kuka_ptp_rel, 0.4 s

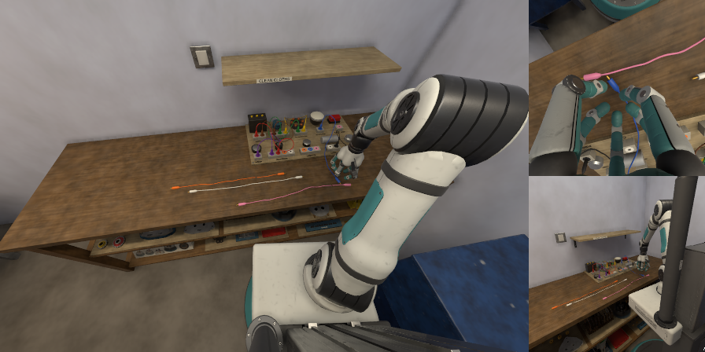R joints 24 19 115 1 45 -47, 496 -186 72, 2 1 -100, 92 38 2, 38, tips 0 -37 147, 19 -6 147, 13 18 147, -13 18 147, -18 -6 146. Torso joints 587. Base. Camera 14 184 723, 58 -2 -81, -3 -100 0

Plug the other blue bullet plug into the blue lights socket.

PTP_REL {A1 -0.01, A2 1.05, A3 0.13, A4 0.13, A5 -1.37, A6 0.14}
GRIP(38.4)
